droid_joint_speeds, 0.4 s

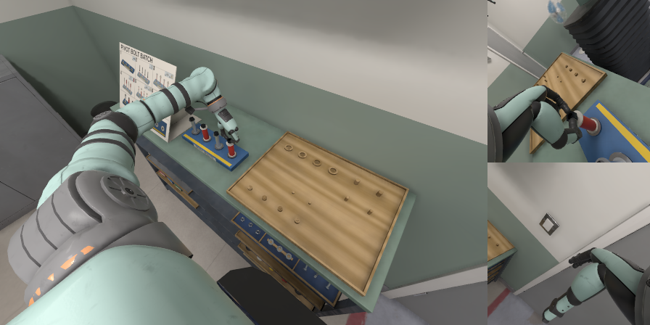R joints 104 99 -51 106 140 -117 75, 405 -351 507, 0 0 -100, 100 0 0, 81, tips 13 -10 103, 18 89 104, 3 90 105. L joints 30 70 -22 76 144 -106 -57, 428 427 96, 0 0 -100, 3 100 0, 6, tips 15 -25 90, 15 -51 91, 5 -38 52. Torso joints 279. Base. Head 40 47. Camera 98 52 582, 45 44 -77, 64 -76 -6

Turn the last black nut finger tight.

[0.00, 0.00, 0.00, 0.00, 0.00, 0.00, 0.00, 0.00, 0.000, 0.000, 0.000, 0.000, 0.000, 0.000, 0.000, 0.000, 0.000, 0.00, 0.00, 0.00, 0.00, 0.00, 0.00, 0.00, 0.90, -0.001, 0.019, 0.006, -0.002, -0.019, 0.007, 0.000, 0.000, 0.000, 0.000, 0.000, 0.000, 0.000, 0.00, 0.00]
